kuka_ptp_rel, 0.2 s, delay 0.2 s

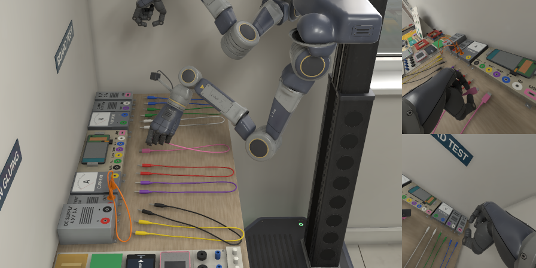R joints -51 88 51 93 -66 -98 -30, 536 -117 340, 0 0 -100, 100 0 0, 6, tips 17 32 106, 18 62 108, 6 43 74, -10 40 66, -21 39 60. L joints -5 24 -26 94 -28 -100 94, 526 130 56, 30 -14 -94, -40 -92 1, 4, tips 18 -33 106, 18 -60 108, 6 -45 64, -10 -43 57, -22 -41 52. Torso joints 614. Base. Camera 422 1518 999, -3 -83 -55, -100 3 1

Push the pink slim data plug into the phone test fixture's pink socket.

R: GRIP(6.0)
L: PTP_REL {A1 0.69, A2 3.59, A3 -0.87, A4 -1.57, A5 3.91, A6 -0.10, A7 -11.34}
L: GRIP(0.0)
